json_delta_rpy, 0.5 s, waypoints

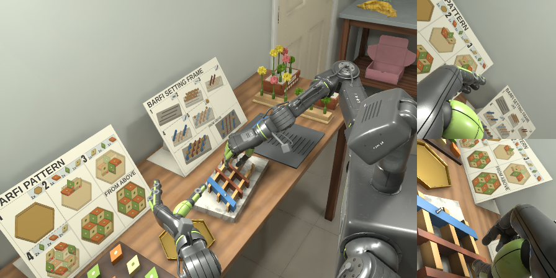R 446 -194 105, 37 -1 -93, 76 59 29, 12, tips 15 27 124, 15 66 126, 6 43 72, -10 40 64, -22 40 57. L 482 131 292, 8 -99 11, -99 -7 9, 96, tips 15 12 123, 21 -106 124, 4 -106 125, -13 -107 122, -28 -104 102. Base. Camera 158 746 932, 29 -75 -59, -95 -32 -7

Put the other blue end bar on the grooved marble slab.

{"right": {"position": {"x": 1.3, "y": -188.8, "z": 1.8}, "rotation": {"roll": 5.1, "pitch": -4.3, "yaw": -31.4}, "thumb": {"thumb_x": 0.0, "thumb_y": 0.0, "thumb_z": 1.0}, "index": {"index_x": -0.3, "index_y": -0.7, "index_z": 0.1}, "middle": {"middle_x": 0.0, "middle_y": 1.0, "middle_z": 2.0}, "ring": {"ring_x": 0.0, "ring_y": 0.0, "ring_z": 2.5}, "little": {"little_x": 1.1, "little_y": -1.3, "little_z": 2.3}}, "left": {"position": {"x": -0.6, "y": -0.4, "z": 0.4}, "rotation": {"roll": 0.0, "pitch": -0.1, "yaw": 0.0}}, "base": {"forward": 0.2, "left": 0.0, "turn_left": 0.0}}
